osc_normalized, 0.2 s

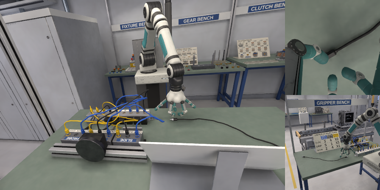R 501 171 51, 0 0 -100, 100 4 0, 33, tips 0 -25 133, 113 -37 129, 14 20 132, -14 20 132, -113 -37 129. Base. Camera 1152 87 473, -90 -14 -41, -10 99 -11

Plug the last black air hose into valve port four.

[-0.003, -0.018, 0.001, 0.000, 0.000, 0.000, 0.58, 0.000, 0.000, 0.000, 0.000, 0.000, 0.000, 0.000, 0.000, 0.000, 0.000, 0.000, 0.000, 0.000, 0.000, 0.000, 0.000, 0.000, 0.000]
